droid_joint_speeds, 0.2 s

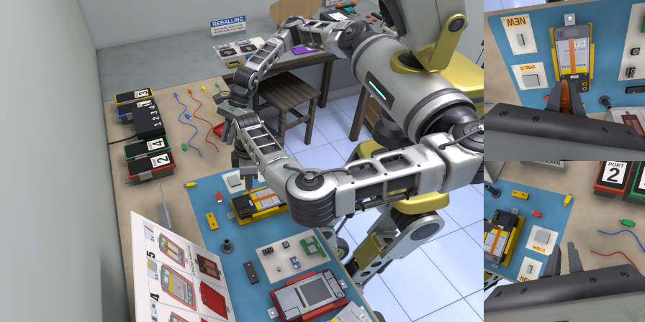R joints 46 71 -62 119 -113 54 8, 434 -245 910, 39 31 -87, 63 -78 0, 14. L joints 82 4 -98 85 -98 81 -108, 402 -57 900, 0 0 -100, 18 98 0, 14. Torso joints 448. Base. Camera 523 553 1615, -12 -69 -71, -98 20 -3

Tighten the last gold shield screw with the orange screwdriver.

[0.00, 0.00, 0.00, 0.00, 0.00, -0.01, -0.01, 0.87, -0.07, -0.07, -0.01, -0.11, -0.05, -0.01, 0.65, 1.00, 0.000, 0.000, 0.000, 0.00]
